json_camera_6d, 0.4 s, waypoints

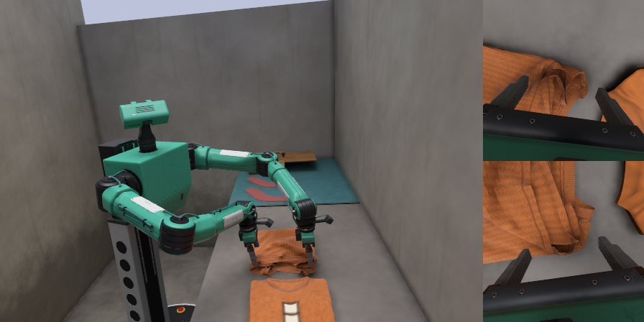R 58 379 1430, 23 91 36, -9 38 -92, 110. L 271 373 1394, 15 92 37, -9 38 -92, 110. Base. Camera 840, -8 -96 -28
{"right": {"position": [0.058, 0.379, 1.430], "rotation": [0.968, -0.179, -0.174, -0.094, 0.384, -0.918], "gripper": 0.110}, "left": {"position": [0.271, 0.373, 1.394], "rotation": [0.985, -0.106, -0.140, -0.089, 0.384, -0.919], "gripper": 0.110}, "base": [0.000, 0.000, 0.000]}

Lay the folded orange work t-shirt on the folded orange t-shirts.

{"right": {"position": [0.063, 0.425, 1.445], "rotation": [0.968, -0.179, -0.173, -0.093, 0.385, -0.918], "gripper": 0.110}, "left": {"position": [0.275, 0.418, 1.407], "rotation": [0.985, -0.106, -0.139, -0.088, 0.385, -0.918], "gripper": 0.110}, "base": [0.000, 0.000, 0.000]}
